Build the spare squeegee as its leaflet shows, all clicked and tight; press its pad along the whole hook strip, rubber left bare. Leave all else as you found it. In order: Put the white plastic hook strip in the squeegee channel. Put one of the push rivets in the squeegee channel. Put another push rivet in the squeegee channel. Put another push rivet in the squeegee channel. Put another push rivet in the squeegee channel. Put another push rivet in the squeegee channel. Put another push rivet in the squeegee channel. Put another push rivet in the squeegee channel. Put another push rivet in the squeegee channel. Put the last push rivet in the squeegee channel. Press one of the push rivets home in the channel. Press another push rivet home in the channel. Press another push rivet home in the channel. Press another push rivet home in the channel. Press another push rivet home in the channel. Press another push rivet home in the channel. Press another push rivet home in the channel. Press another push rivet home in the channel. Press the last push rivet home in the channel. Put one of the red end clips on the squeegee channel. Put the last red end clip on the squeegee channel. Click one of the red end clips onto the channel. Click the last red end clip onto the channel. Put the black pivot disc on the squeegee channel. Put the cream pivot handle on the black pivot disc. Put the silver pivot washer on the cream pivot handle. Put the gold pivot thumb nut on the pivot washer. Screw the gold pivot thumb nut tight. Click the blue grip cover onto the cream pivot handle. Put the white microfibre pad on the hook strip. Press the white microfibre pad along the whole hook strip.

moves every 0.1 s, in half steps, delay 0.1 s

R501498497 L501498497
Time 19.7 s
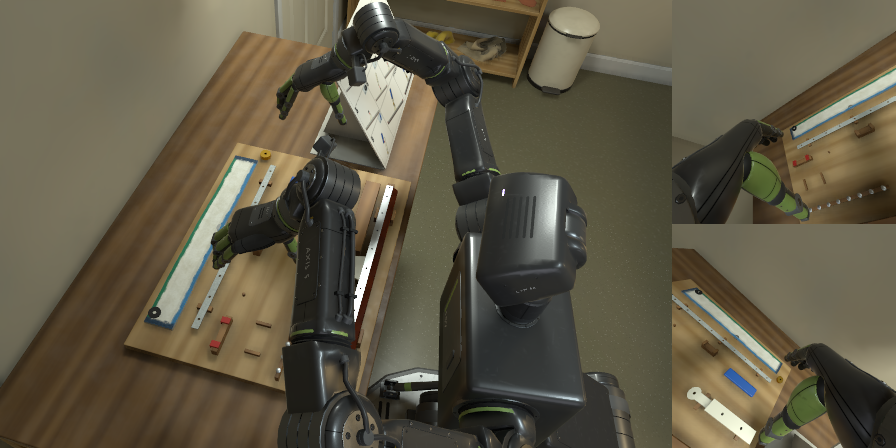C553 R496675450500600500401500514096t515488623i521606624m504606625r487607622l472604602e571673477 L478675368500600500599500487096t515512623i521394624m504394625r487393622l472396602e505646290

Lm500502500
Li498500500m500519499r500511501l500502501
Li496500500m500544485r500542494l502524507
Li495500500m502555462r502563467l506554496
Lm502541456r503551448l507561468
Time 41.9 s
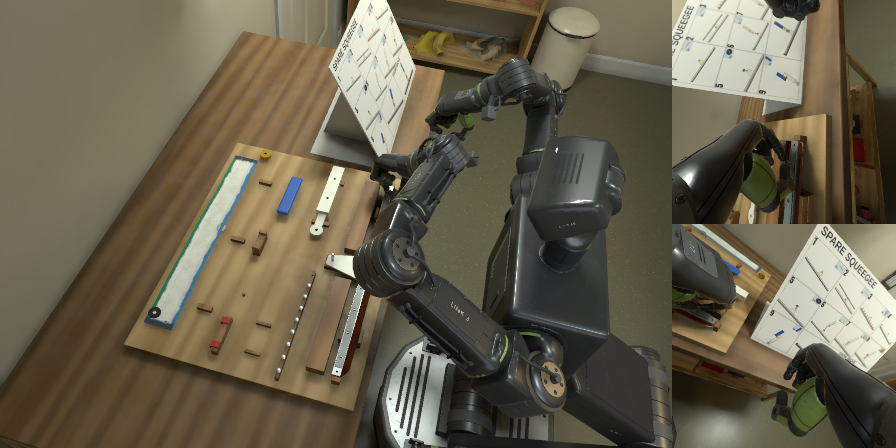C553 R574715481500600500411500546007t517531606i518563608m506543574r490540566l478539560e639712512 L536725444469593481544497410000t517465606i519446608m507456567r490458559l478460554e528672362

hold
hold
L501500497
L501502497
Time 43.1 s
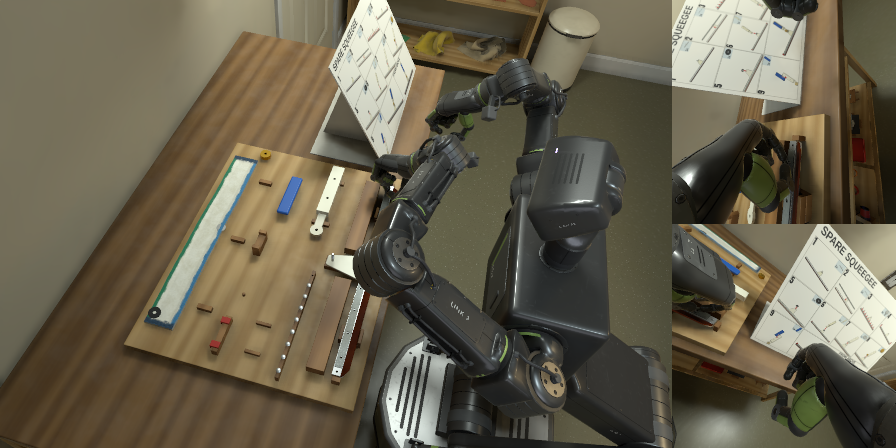C553 R574715481500600499411500546007t517531606i518563608m506543574r490540566l478539560e639712512 L537726444469593481544497410000t517465606i519446607m507456567r490458559l478460554e528672362

L499490498
hold
hold
hold
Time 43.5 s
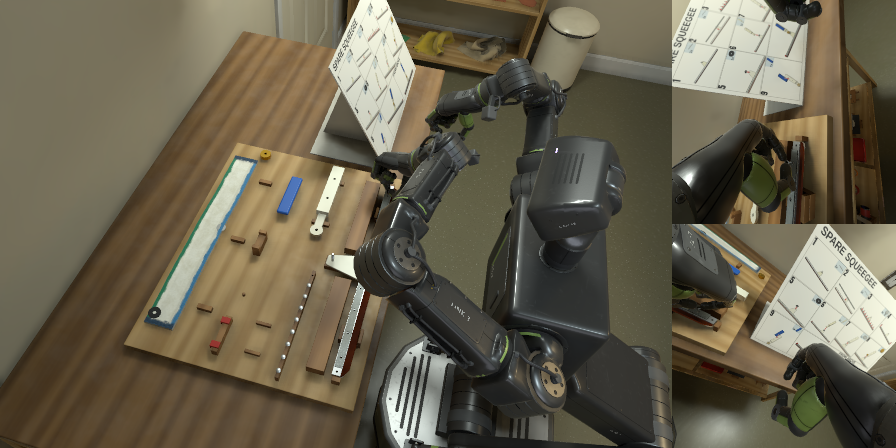C553 R574715481500600500411500546007t517531606i518563608m506543574r490540566l478539560e639712512 L537724444469593481544497410000t518465606i519446608m507456567r490458559l478460554e528671362

L499500498
L498504496
hold
L499504498
hold
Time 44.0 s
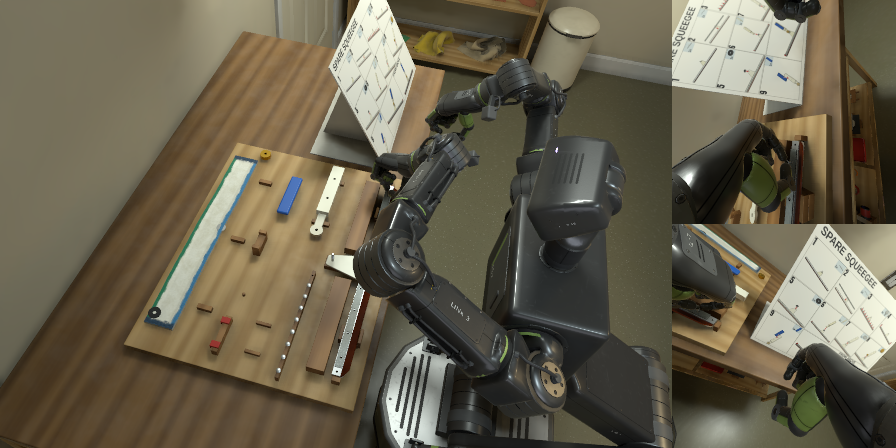C553 R574715481500600500411500546007t517531606i518563608m506543574r490540566l478539560e639712512 L537725443469593481544497410000t519465606i519446608m507456567r490458559l478460554e528672362

L499504498
hold
L499502498
hold
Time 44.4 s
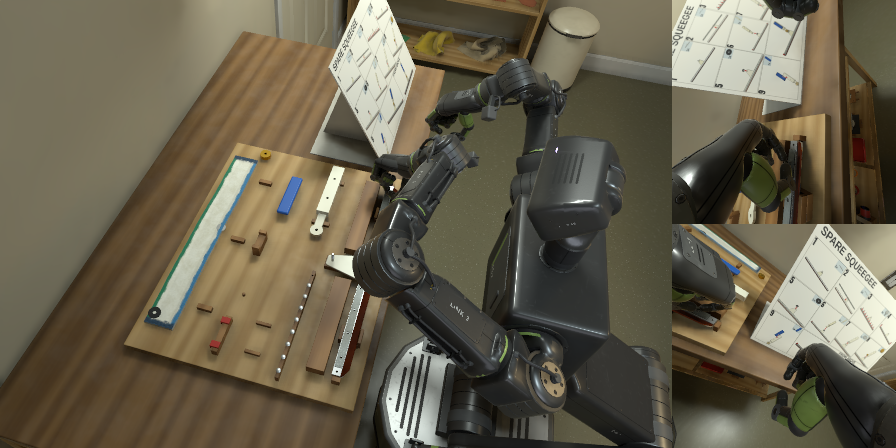C553 R574715481500600500411500546007t517531606i518563608m506543574r490540566l478539560e639712512 L537726444469593481544497410000t519465606i519446608m507456567r490458559l478460554e527672362

hold
L499500498
L499502498
hold
L499502498
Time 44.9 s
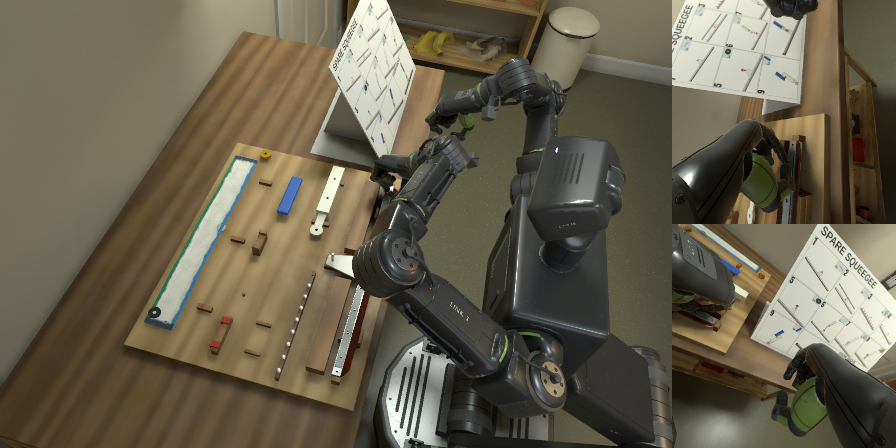C553 R574715481500600500411500546007t517531606i518563608m506543574r490540566l478539560e639712512 L537726444469593481544497410000t518465606i519446608m507456567r490458559l478460554e527672362

hold
L499502498
hold
hold
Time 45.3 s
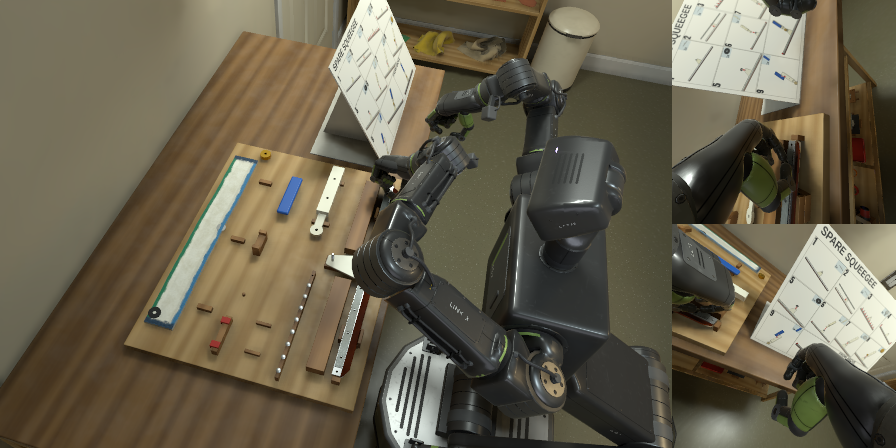C553 R574715481500600500411500546007t517531606i518563608m506543574r490540566l478539560e639712512 L537727443469593481544497410000t518465606i519446608m507456567r490458559l478460554e527672362

Lt500497499i500502499
Lt500499500i500501500
Lt500501500i500499500
Lt500504500i500497500
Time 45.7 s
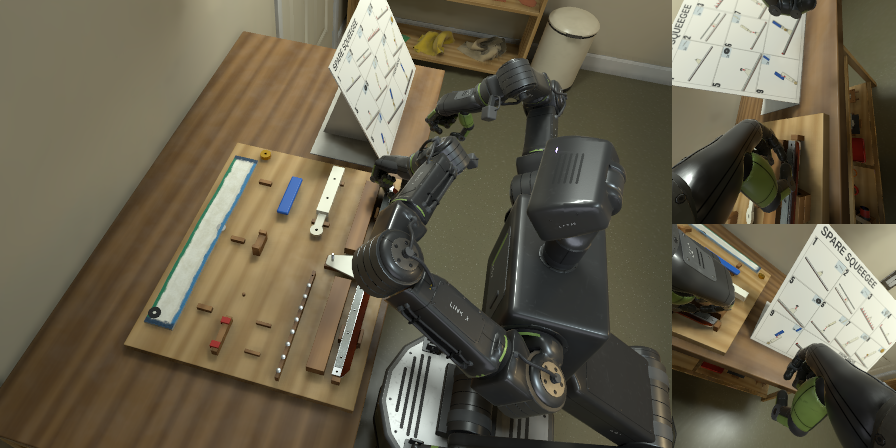C553 R574715481500600500411500546007t517531606i518563608m506543574r490540566l478539560e639712512 L537727443469593481544497410000t518465606i519446608m507456567r490458559l478460554e527672362

Lt500505500i500495500
Lt500502500i499493500m500500503r500500502l500500502
Lt499500500m500500505r500502503l501502503
Lm500500506r500502504
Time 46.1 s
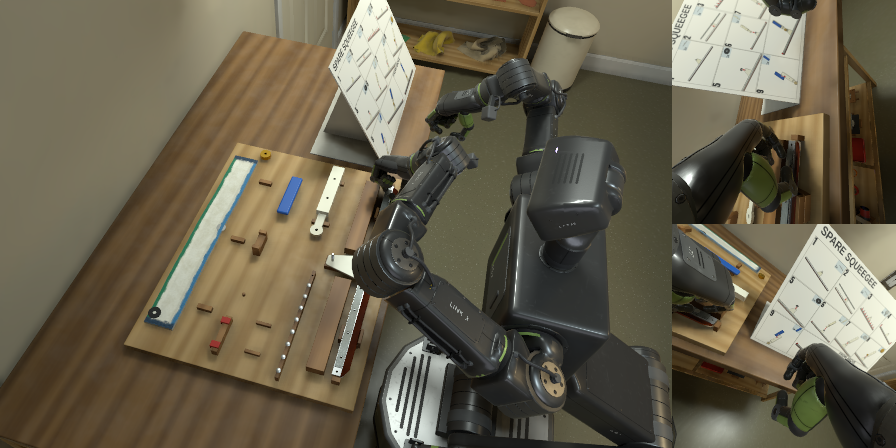C553 R574715481500600500411500546007t517531606i518563608m506543574r490540566l478539560e639712512 L537727443469593481544497410006t518469606i519440608m507456568r490458561l478460555e527672362

L499496498t499499500r500501503l501501503
L499480498
L497466493m500500501r500500502
L485462476500498500500r500500502l500500501
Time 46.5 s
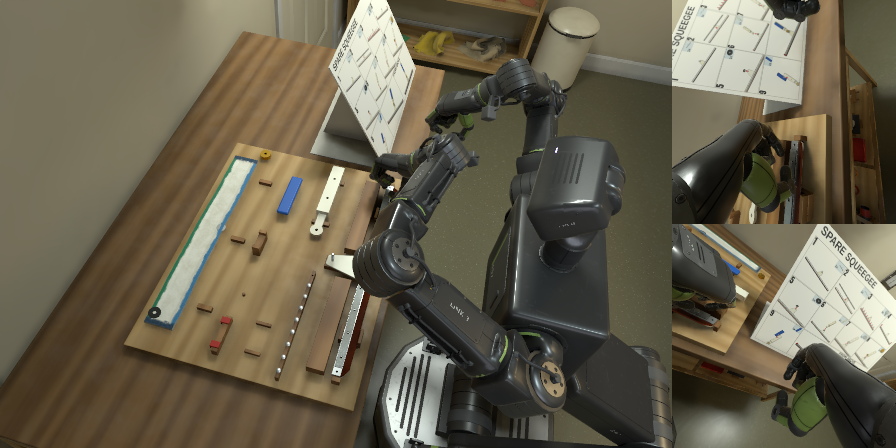C553 R574715481500600499411500546007t517531606i518563608m506543574r490540566l478539560e639712512 L537723443469593481544497410005t517468606i518438608m507456573r490460565l479461558e528671361

L470466457e490484454
L451480434500496500500
L439494418501496502500
L436502410503496501500
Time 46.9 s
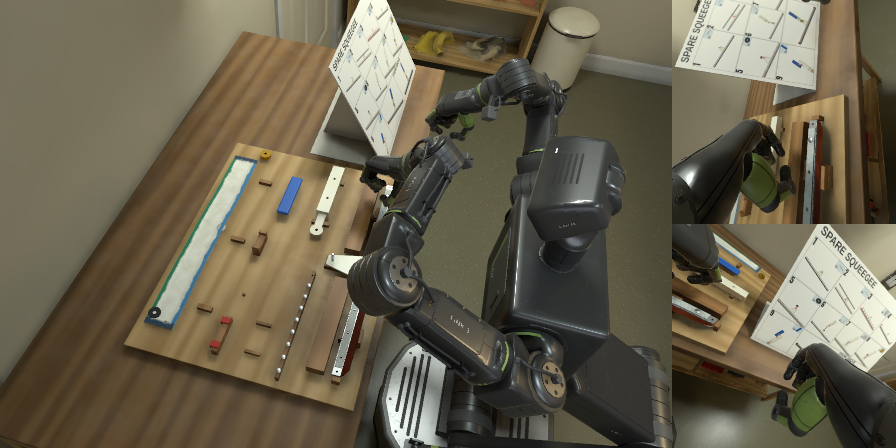C553 R574715481500600500411500546007t517531606i518563608m506543574r490540566l478539560e639712512 L529719433469593481546497412005t517468606i518438608m507457574r490460566l479461559e525669352

L437502412503494501500
L437500412501494502500e484512406
L437500412501496502500e492514403
L437500412501496502500
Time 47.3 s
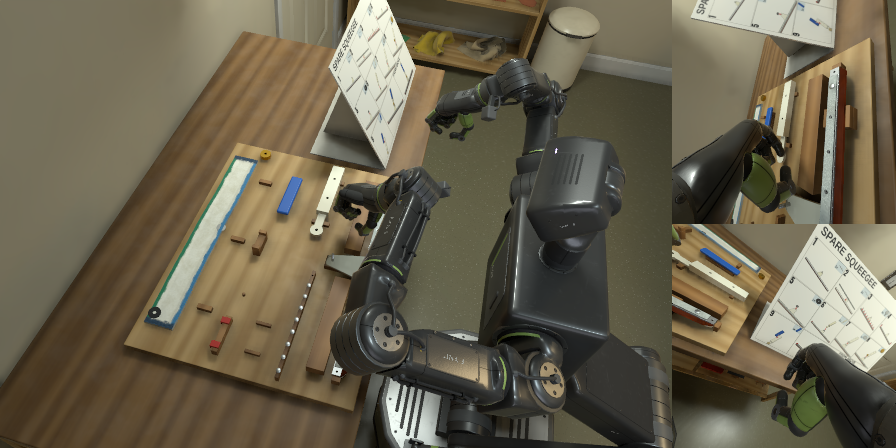C553 R574715481500600499411500546007t517531606i518563608m506543574r490540566l478539560e639712512 L515719414468593481549500413005t517468606i518438608m507457574r490460566l479461559e519673331

L437502412501496502500
L437500412501496502500
L440500415501494502500
L448506427e514524428
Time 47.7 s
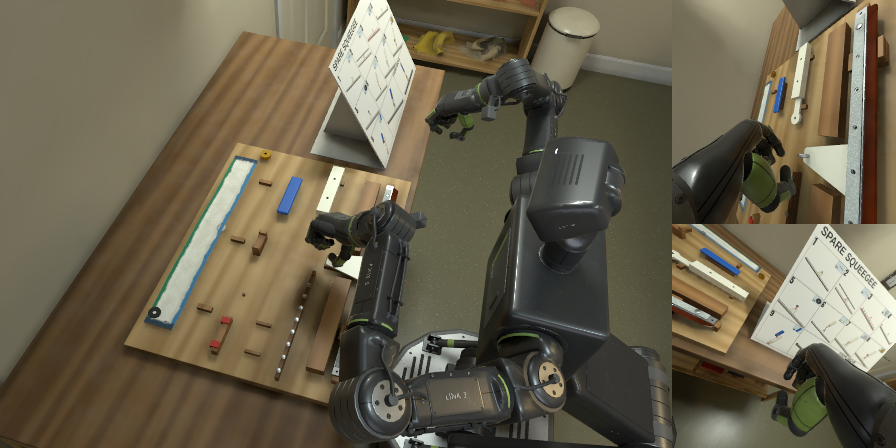C553 R574715481500600499411500546007t517531606i518563608m506543574r490540566l478539560e639712512 L502720395468593482552501415005t517468606i518438608m507457574r490460566l479461559e519679310

L459510444501496502500
L476520465
L488532483
L496534495
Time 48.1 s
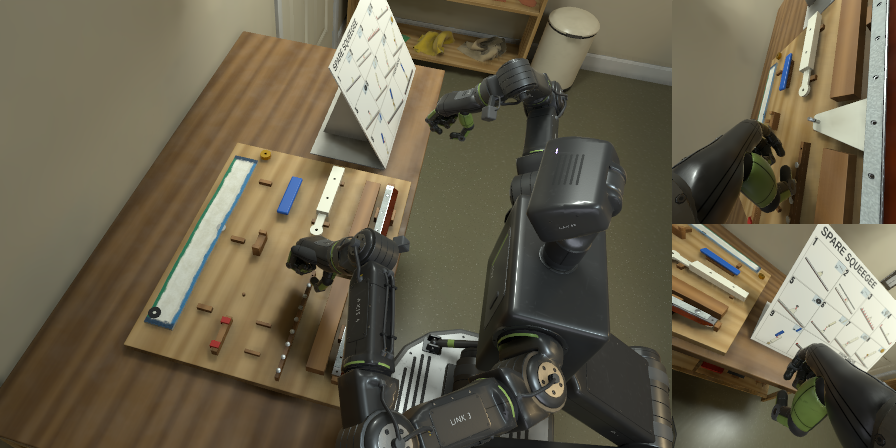C553 R574715481500600499411500546007t517531606i518563608m506543574r490540566l478539560e640712512 L495723385467593481554502416005t517468606i518438608m507457574r490460566l479461559e521684297

L499528498
L499516498
L499504498
hold
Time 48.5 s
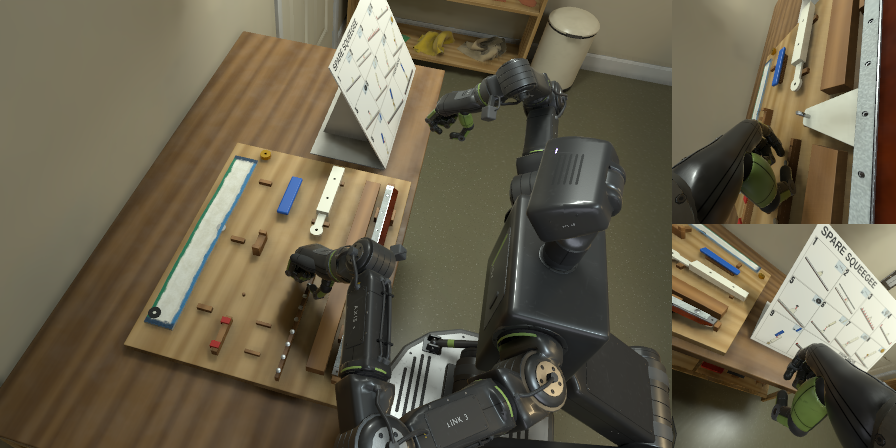C553 R574715481500600500411500546007t517531606i518563608m506543574r490540566l478539560e640712512 L494728384467593481554502416005t517468606i518438608m507457574r490460566l479461559e520687296

hold
Lt500495500i500505500
hold
L499500498i500505500
Li501505500
Lt500504500i500505500
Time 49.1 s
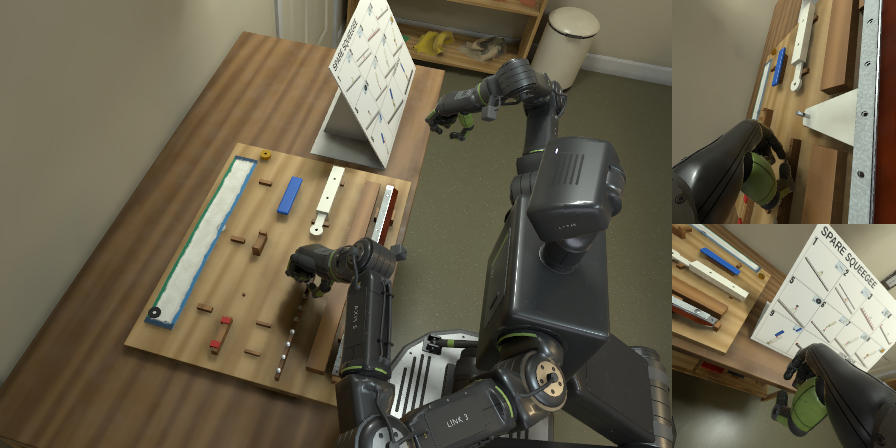C553 R574715481500600500411500546007t517531606i518563608m506543574r490540566l478539560e639712512 L495728384467593481554502416000t517464606i519444608m507457574r490460566l479461559e520687296

Lt500504500i500505500
Lt500500499i500502499
Lt501497499i501501498m500500497r500500497l500499498
Ll501500497
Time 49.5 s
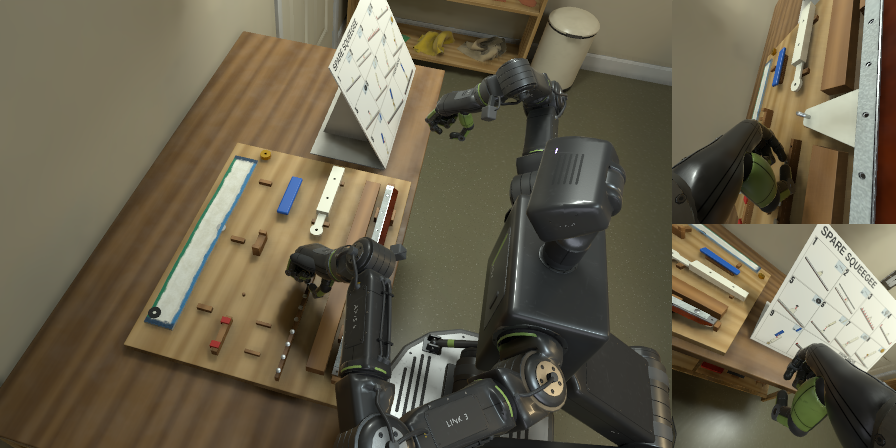C553 R574715481500600499411500546007t517531606i518563608m506543574r490540566l478539560e640712512 L494728385467593481554502416000t517466606i519447608m507457574r490460566l479461559e520687297

Lt501496499i501503499m500500497r500500497l501500497
L499496498t500497499i500503499m500500497r500500497l501500498
L500488500m500500497l500499498
L499476498m500500497r500499498
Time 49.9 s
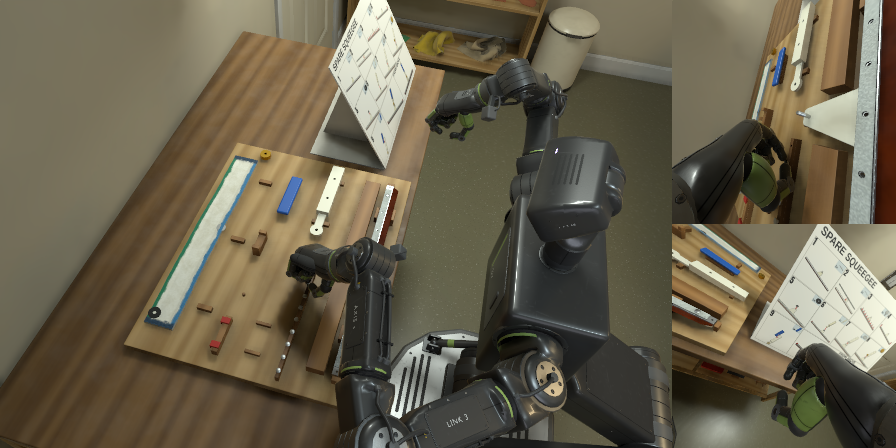C553 R574715481500600500411500546007t517531606i518563608m506543574r490540566l478539560e640712512 L494728384467593481554502416000t518465606i519446608m507456569r490460562l479461556e520687296

L499464498r500499498l500499498
L512460512
L533464540499500498500e497462543
L550476563
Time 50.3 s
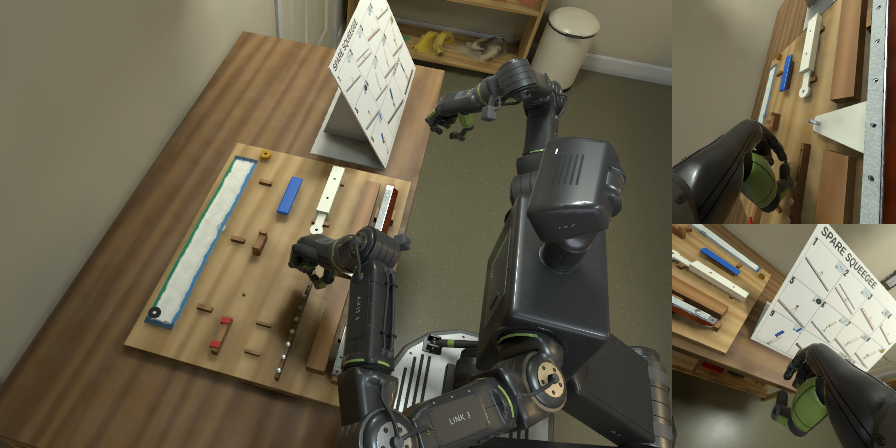C553 R574715480500600500411500546007t517531606i518563608m506543574r490540566l478539560e639712512 L498720388468593481554502416000t517465606i519446608m507456567r490459560l479460554e520682301

L563490577497500499500
L567498582497500497500
L568498583
L567498582499500498500e508466602
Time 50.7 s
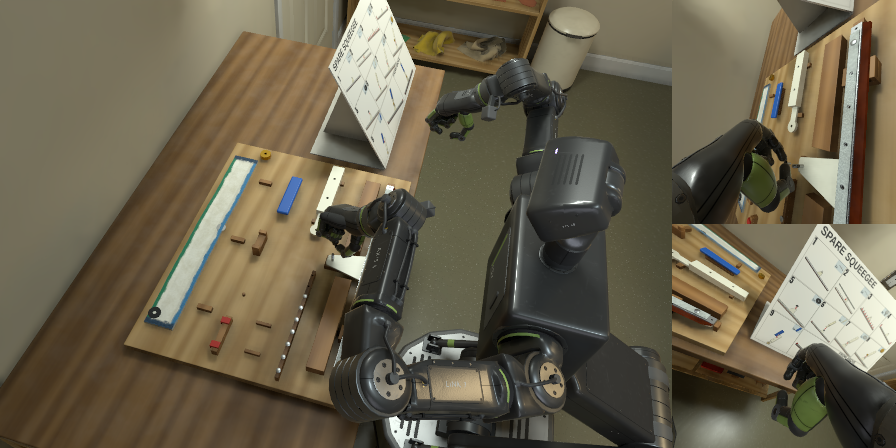C553 R574715481500600500411500546007t517531606i518563608m506543574r490540566l478539560e639712512 L510719403469593479554499416000t517465606i519446608m507456567r490459559l479460554e519676316

L567500582499500498500e514468601
L567500582498500496500e521474600
L565498581
L556502567
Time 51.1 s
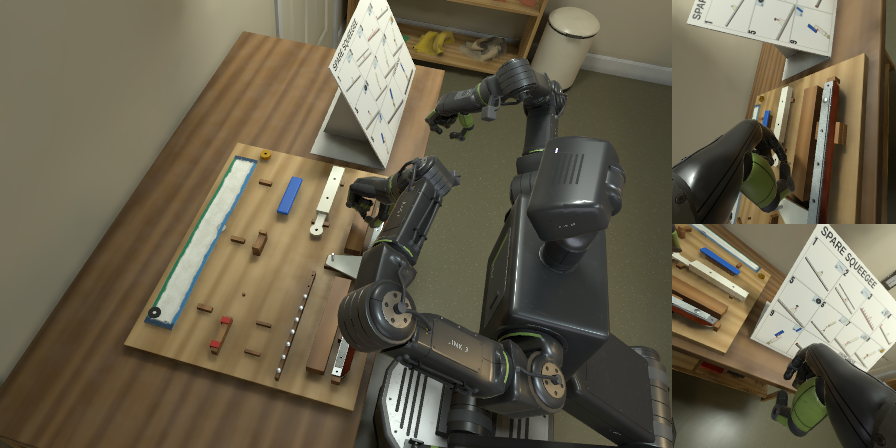C553 R574715481500600500411500546007t517531606i518563608m506543574r490540566l478539560e639712512 L524719422470593478554497416000t517465606i519446608m507456567r490459559l479460554e522669338

L544510548
L527518527499500498500
L514526511
L505522502502502499500
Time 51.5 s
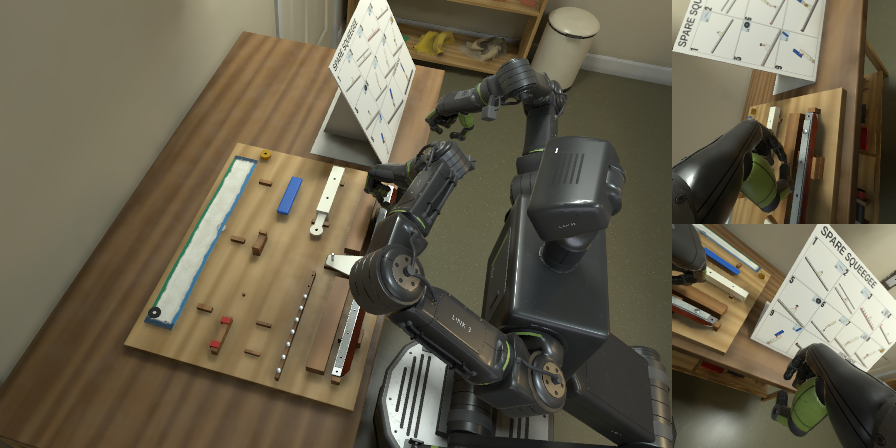C553 R574715481500600500411500546007t517531606i518563608m506543574r490540566l478539560e639712512 L533722431471593477554496416000t517465606i519446608m507456567r490459559l479460554e526669353

hold
hold
hold
L499502498
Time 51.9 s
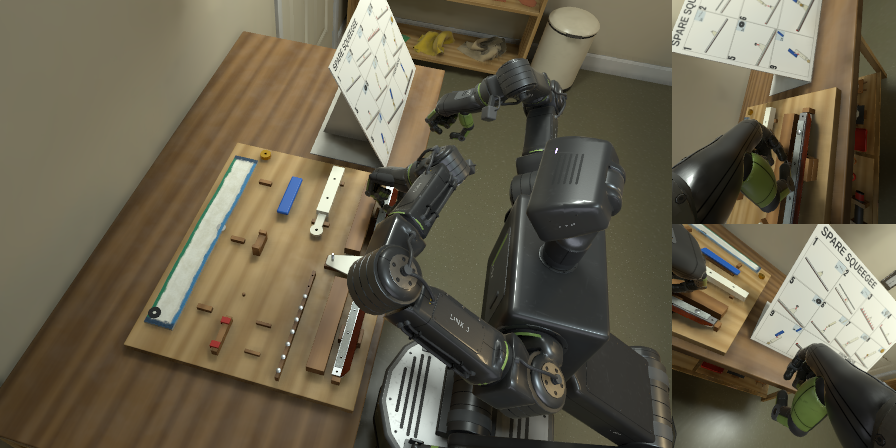C553 R574715481500600500411500546007t517531606i518563608m506543574r490540566l478539560e639712512 L533724432471593478554497416000t517465606i519446608m507456567r490459559l479460554e525670353

L499506498
L501508497
L501506497
hold
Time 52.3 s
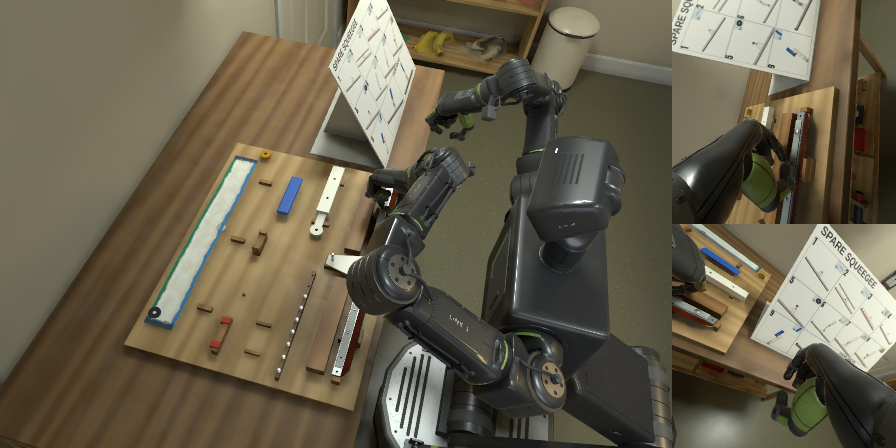C553 R574715481500600500411500546007t517531606i518563608m506543574r490540566l478539560e639712512 L533725432471593478554497416000t517465606i519446608m507456567r490459559l479460554e525670353

L499502498
L499502498
L499502498
hold
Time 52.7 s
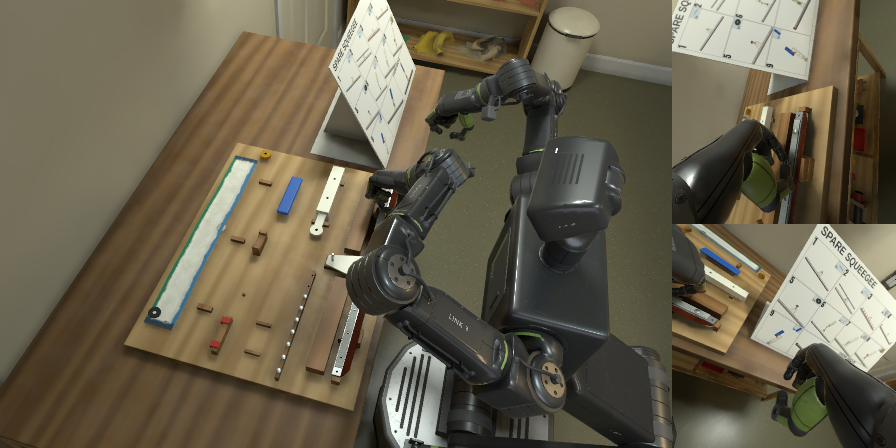C553 R574715481500600500411500546007t517531606i518563608m506543574r490540566l478539560e639712512 L533726432471593478554497416000t517465606i519446608m507456567r490459559l479460554e525670353

hold
L499500498
L499502498
L499502498
L499502498
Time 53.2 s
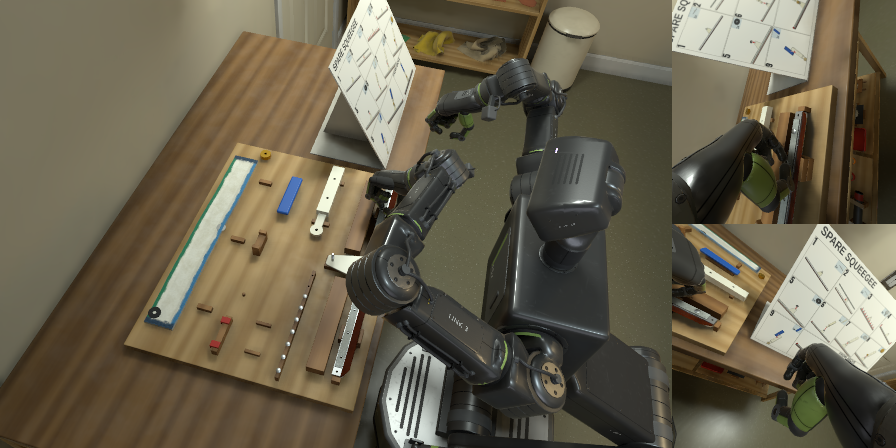C553 R574715481500600500411500546007t517531606i518563608m506543574r490540566l478539560e639712512 L533726432471593478554497416000t517465606i519446608m507456567r490459559l479460554e525671353

hold
hold
hold
Lt500498499i500501499
Lt500499500i500501500
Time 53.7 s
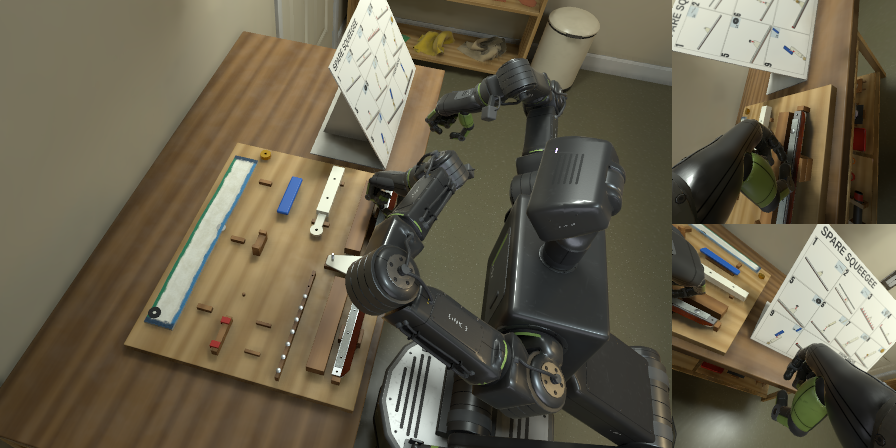C553 R574715481500600500411500546007t517531606i518563608m506543574r490540566l478539560e639712512 L533727432471593478554497416000t517465606i519446608m507456567r490459559l479460554e524671354

Lt500502500i500498500
Lt500505501i499495500
Li499492500m500500501r500500501l500500501
Lt500501500i499494500m500500502r500500502l500500502
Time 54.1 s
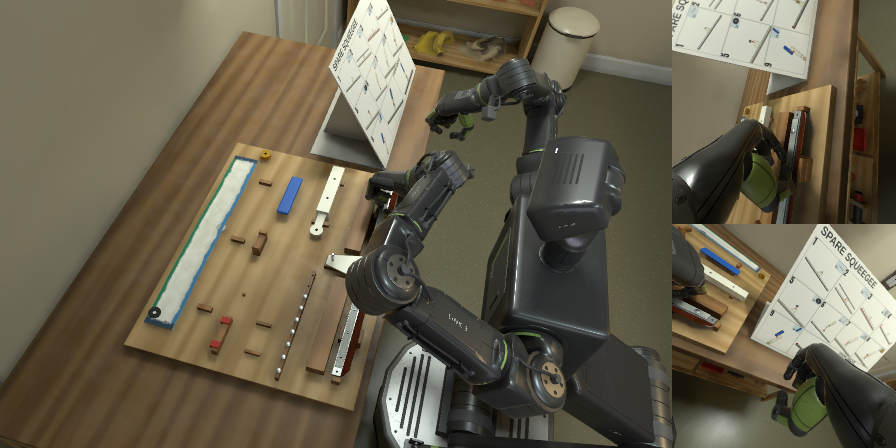C553 R574715481500600500411500546007t517531606i518563608m506543574r490540566l478539560e639712512 L533727432471593478554497416005t517469607i518441608m507456567r490459560l479460554e525671354

Lm500499504r500500504l500500503
Lm500500505l500500503
L499490498m499500505r500500503
L499474498m499500502r500500502l500500502
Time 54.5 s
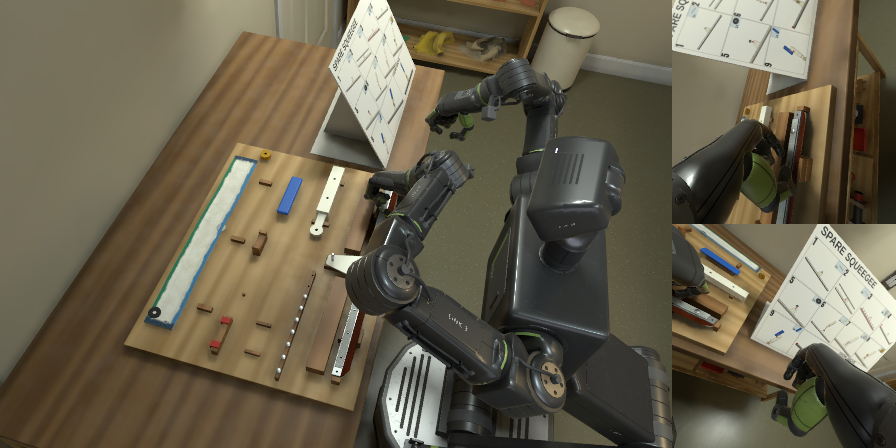C553 R574715481500600500411500546007t517531606i518563608m506543574r490540566l478539560e639712512 L533727432471593478554497416005t517468607i518438608m507456572r490459563l478460557e525671354

L492464488500498500500m500500502r500500502
L481464471m500500501
L463472451501498502500l500501501e492490447
L447486432501496502500e484498426
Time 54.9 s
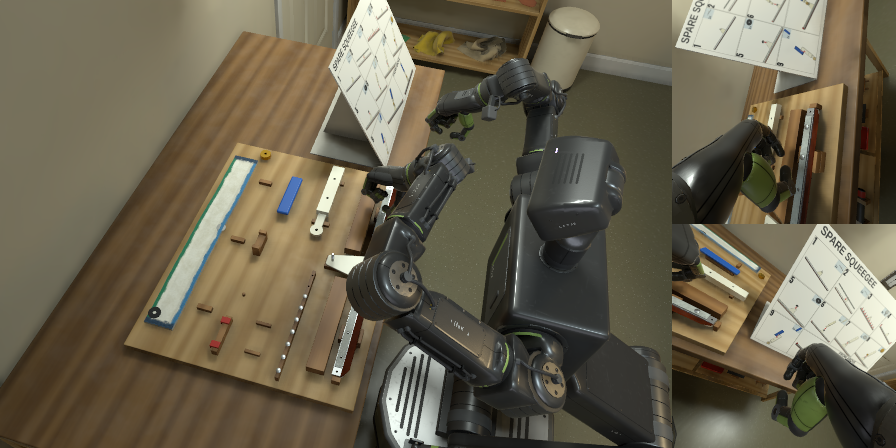C553 R574715481500600499411500546007t517531606i518563608m506543574r490540566l478539560e639712512 L531720428471593478554497416005t517468606i518438608m506457574r490459565l478460558e525669350

L440498420501496502500l501501501e479510413
L437502419501496502500e480518411
L437500419503494501500e485520408
L437500419501494502500e490524408
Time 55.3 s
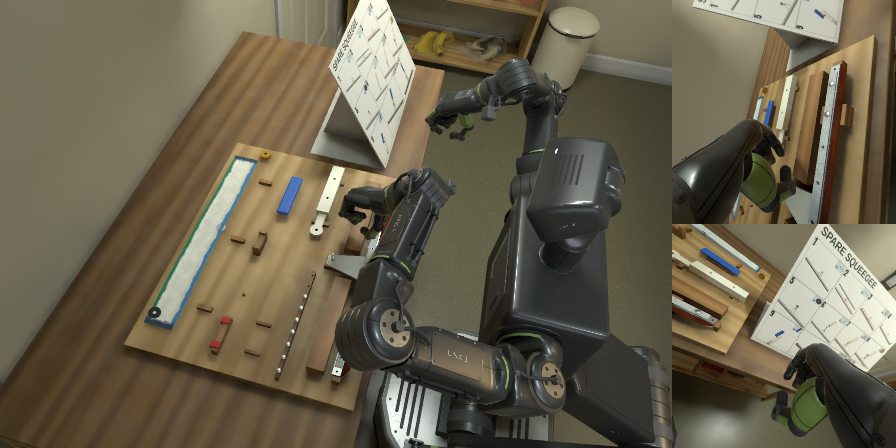C553 R574715481500600500411500546007t517531606i518563608m506543574r490540566l478539560e639712512 L518719411470593478557499418005t517468607i518438608m506457574r490459566l479461560e521670331

L436502417501496502500e497526409
L436502417501496502500e503528409
L437500419501494502500e509528413
L438500420501494502500
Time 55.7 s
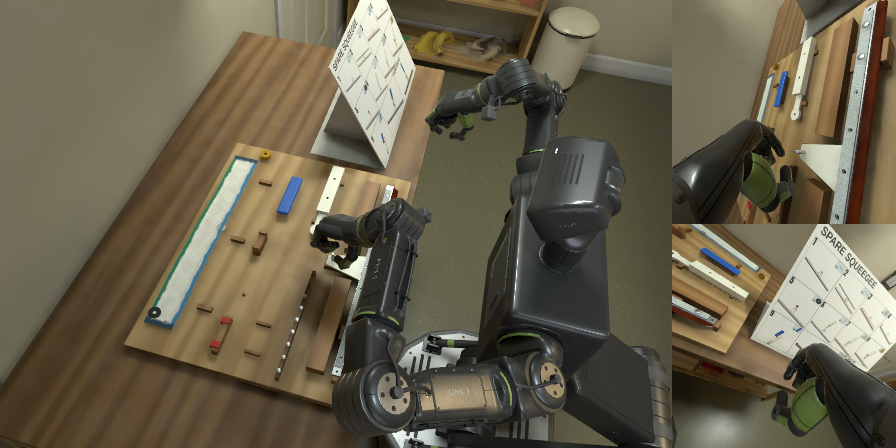C553 R574715481500600499411500546007t517531606i518563608m506543574r490540566l478539560e639712512 L503720391470593478560501420005t517468607i518438608m506457574r490459566l479461560e520678306

L446502428501496502500
L457508443
L472518462501498502500
L485528481
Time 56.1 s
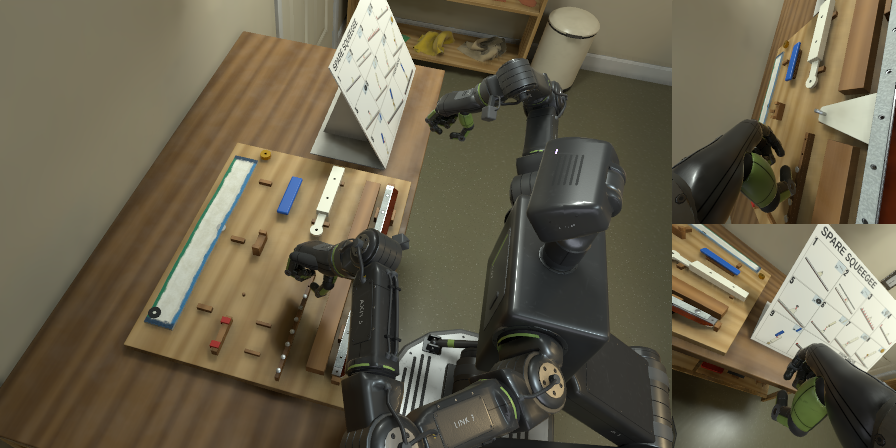C553 R574715481500600499411500546007t517531606i518563608m506543574r490540566l478539560e639712512 L494721380470593478562502422005t517468607i518438608m506457574r490459566l479461560e522683296

L494532492
L498530496
L499522498
hold
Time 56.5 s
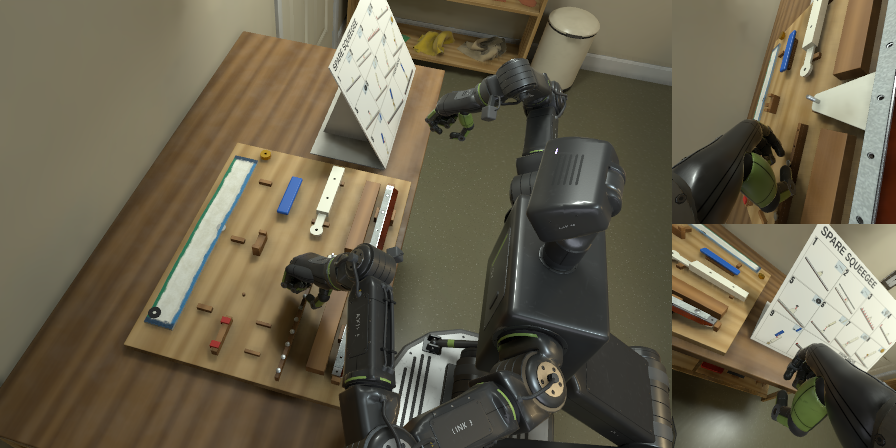C553 R574715481500600499411500546007t517531606i518563608m506543574r490540566l478539560e639712512 L493728378469593478562502422005t517468607i518438608m506457574r490459566l479461560e522687293

hold
hold
Lt501495500i501505500
hold
Lt500496500i500505500
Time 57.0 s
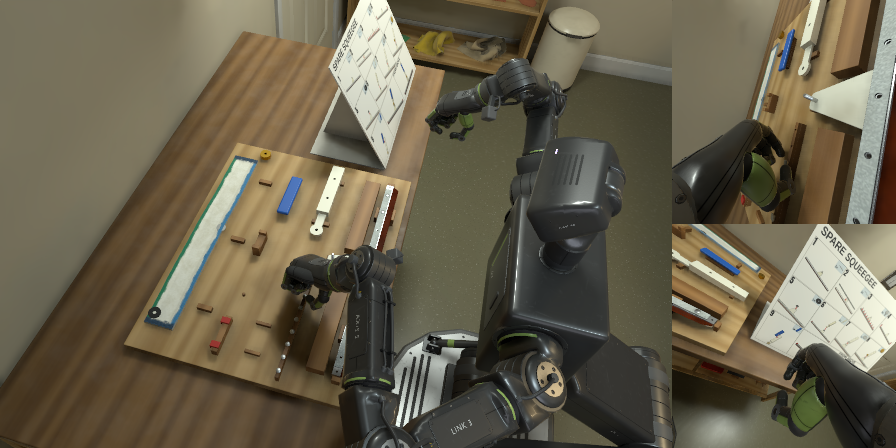C553 R574715481500600500411500546007t517531606i518563608m506543574r490540566l478539560e639712512 L493728378469593478562502422000t518464607i519441608m506457574r490459566l479461560e522688293

Li500505500
Lt500504500i501505500
Li501506500
Lt500500499i500502499
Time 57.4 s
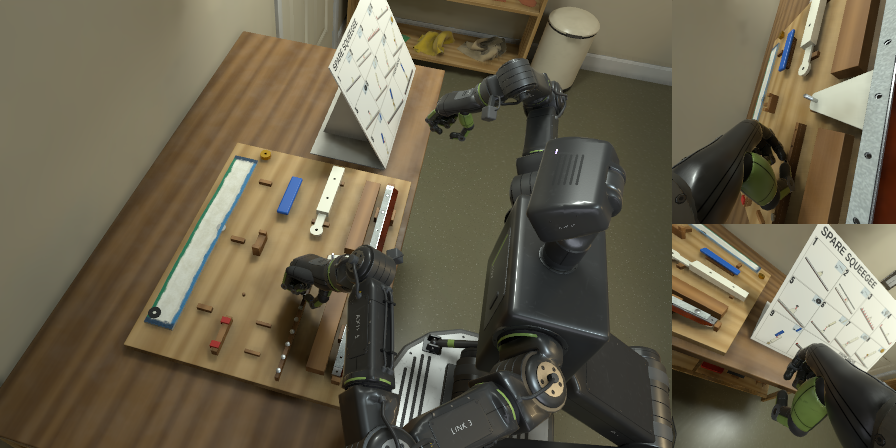C553 R574715481500600500411500546007t517531606i518563608m506543574r490540566l478539560e639712512 L493728378469593478562502422000t518466607i519446609m506457574r490459566l479461560e522687293

Lt500497498i500502497m500500497r500500497l500500498
Ll500500497
Lt500496499i500503498m500500497r500500497
L499496498m500500497r500500497l501500498
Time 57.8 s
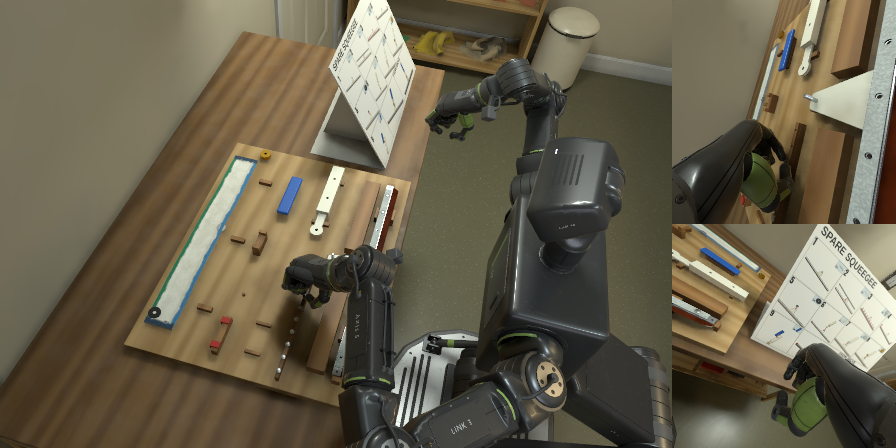C553 R574715481500600500411500546007t517531606i518563608m506543574r490540566l478539560e639712512 L493728378469593478562502422000t518465606i519446607m506456571r490459563l479461557e522688293

L499490498m500500497r500500497l501499498
L499478498m500500497l500499498
L500468500m500500497r500499498l500499498
L509462511e504472514
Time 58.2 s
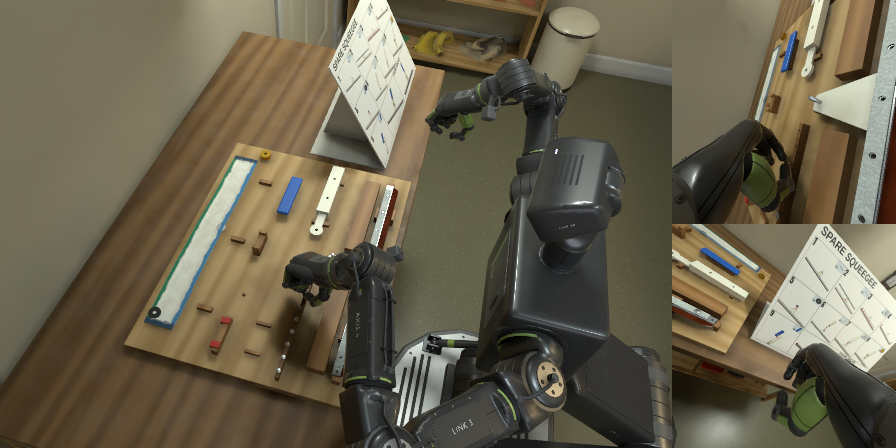C553 R574715481500600500411500546007t517531606i518563608m506543574r490540566l478539560e639712512 L493724378469593478562502422000t517465607i519446608m506456567r490459560l479460554e522686293

L526462530499500498500
L545472552
L559486568499500498500
L564496574497500497500
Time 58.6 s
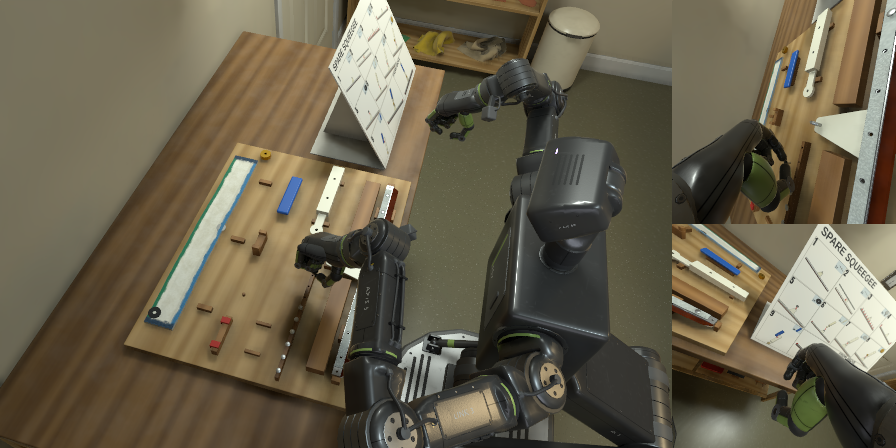C553 R574715481500600500411500546007t517531606i518563608m506543574r490540566l478539560e640712512 L502718388470593477562501422000t517465607i519446608m506456566r490459559l479460554e521678304

L567500575e495460592
L567500575498500496500e502462593
L567498575
L566498574501500497500
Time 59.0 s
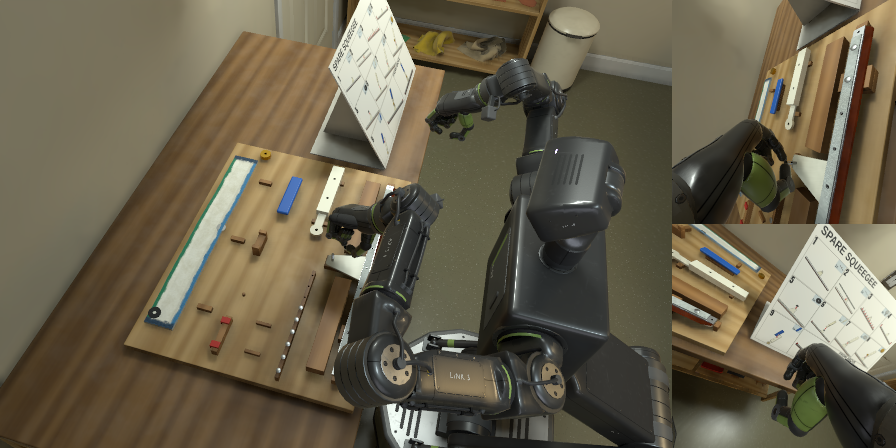C553 R574715481500600500411500546007t517531606i518563608m506543574r490540566l478539560e639712512 L514719403472593475563498422000t517465607i519446608m506456566r490459559l479460554e520672319

L564500570499500498500
L555504559
L539512544499500498500
L524520524
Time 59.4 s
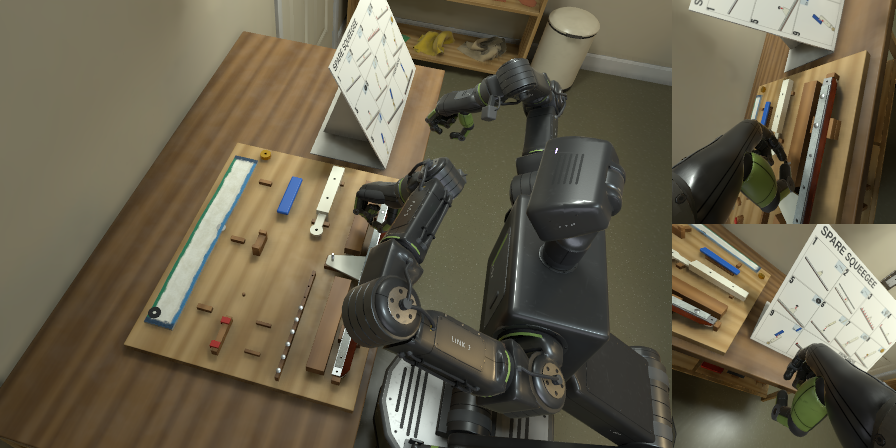C553 R574715481500600500411500546007t517531606i518563608m506543574r490540566l478539560e639712512 L528720418473593474563497422000t517465607i519446608m506456566r490459559l479460554e523668341

L512524508
L504520500e501500506
L501510497
hold
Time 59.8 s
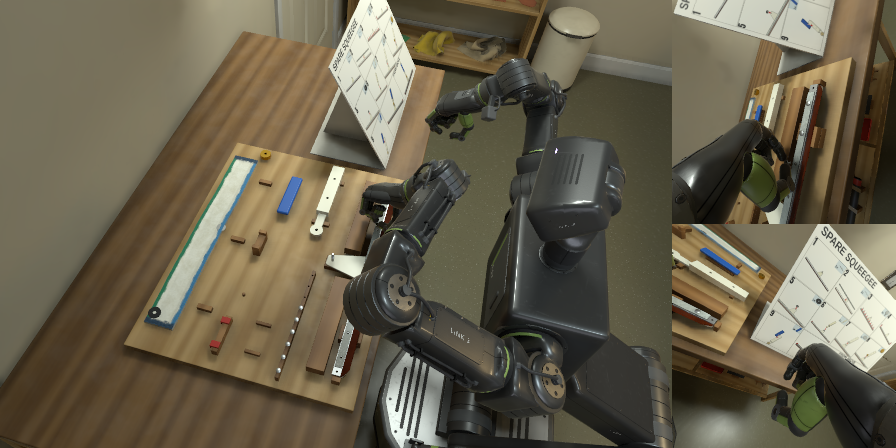C553 R574715481500600500411500546007t517531606i518563608m506543574r490540566l478539560e639712512 L530724419473593475563497422000t517465607i519446608m506456566r490459559l479460554e523668344

hold
hold
L499502498497500493500t501496497i501503499
L499504498494500487500
L497506499492500488500
